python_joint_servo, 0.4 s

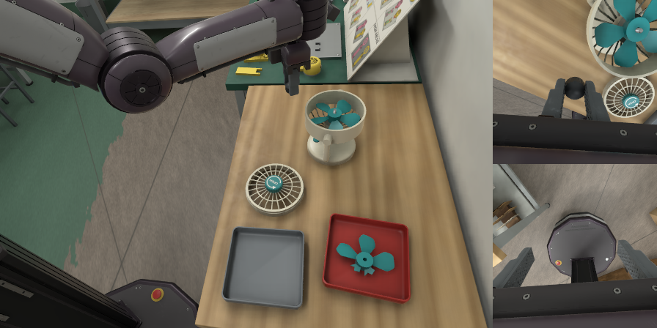R joints 1 -1 -39 94 1 -95 38, 375 21 935, 0 0 -100, 0 -100 0, 110. L joints 14 31 63 56 77 -91 88, 189 707 966, 0 0 -100, 79 -62 0, 25. Torso joints 930. Base. Camera 518 230 1436, -46 41 -79, 78 61 -14
right.servo_j([0.023, -0.017, -0.681, 1.633, 0.014, -1.662, 0.668])
right.gripper.move(0.110)
left.servo_j([0.241, 0.548, 1.098, 0.985, 1.341, -1.586, 1.534])
left.gripper.move(0.025)
torso.move(0.930)
base.move(0.000, 0.000, 0.000)

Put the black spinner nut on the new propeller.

right.servo_j([0.021, -0.016, -0.682, 1.636, 0.014, -1.661, 0.668])
left.servo_j([0.500, 0.592, 1.020, 0.775, 1.212, -1.405, 2.143])
left.gripper.move(0.001)
